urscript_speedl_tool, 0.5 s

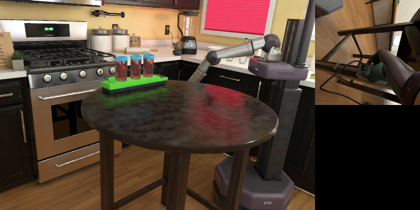R 189 706 1626, -48 75 -46, 67 -2 -74, 10, tips 17 30 124, 15 63 125, 6 45 62, -10 43 56, -22 42 51. Base. Camera 1308, 2 33 94, 100 -6 0

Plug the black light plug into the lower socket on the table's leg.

speedl(in_tool([-0.008, 0.001, 0.004, 0.00, 0.00, 0.00]), a=5)
rq_move(255)
set_thumb([0.000, 0.000, 0.000])
set_index([0.000, 0.000, 0.000])
set_middle([0.000, 0.000, 0.000])
set_ring([0.000, 0.000, 0.000])
set_little([0.000, 0.000, 0.000])
set_base([0.000, 0.000, 0.002])
